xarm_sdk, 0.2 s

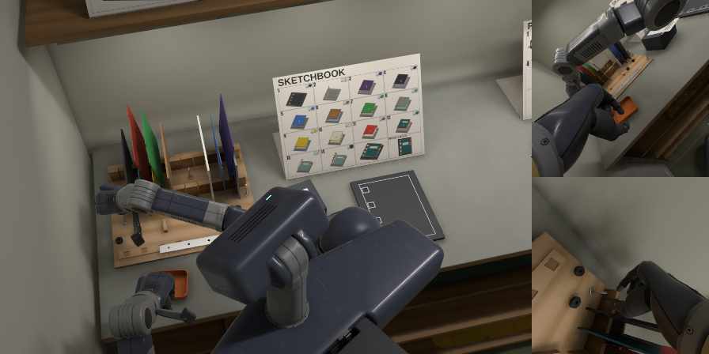R 736 -43 80, 44 -39 -81, 66 76 0, 7, tips 15 31 124, 15 62 125, 7 43 74, -10 40 66, -22 39 60. L 380 43 139, 8 -11 -99, -65 75 -14, 8, tips 15 -31 124, 15 -62 125, 6 -44 74, -10 -40 66, -22 -39 60. Base. Camera -309 316 1422, 48 -41 -77, -68 -73 -4
right.set_servo_cartesian([736.4, -42.8, 80.4, -179.9, 36.0, 139.1])
right.set_gripper_position(63)
right.move_thumb(14.7, 30.8, 124.2)
right.move_index(15.3, 62.3, 125.2)
right.move_middle(6.6, 43.5, 74.0)
right.move_ring(-9.6, 40.5, 66.0)
right.move_little(-21.6, 39.3, 59.7)
left.set_servo_cartesian([380.4, 43.0, 139.1, -172.0, -0.6, -138.9])
left.set_gripper_position(68)
left.move_thumb(14.9, -30.6, 124.5)
left.move_index(15.3, -62.4, 125.3)
left.move_middle(6.3, -44.0, 74.2)
left.move_ring(-9.8, -40.3, 66.1)
left.move_little(-21.6, -39.1, 59.7)
base.move(0.0, 0.0, 0.0)

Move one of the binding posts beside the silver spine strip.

right.set_servo_cartesian([736.1, -42.8, 74.5, -179.9, 36.0, 139.1])
right.set_gripper_position(64)
right.move_thumb(14.7, 30.6, 124.3)
right.move_index(14.6, 62.8, 125.2)
right.move_middle(6.6, 43.4, 74.0)
right.move_ring(-9.7, 40.5, 66.1)
right.move_little(-21.5, 39.3, 59.8)
left.set_servo_cartesian([380.2, 43.0, 139.1, -172.1, -0.5, -138.9])
left.set_gripper_position(69)
left.move_thumb(14.7, -30.5, 124.3)
left.move_index(14.8, -63.1, 125.3)
left.move_middle(6.3, -43.9, 74.5)
left.move_ring(-9.8, -40.2, 66.4)
left.move_little(-21.3, -39.2, 60.0)
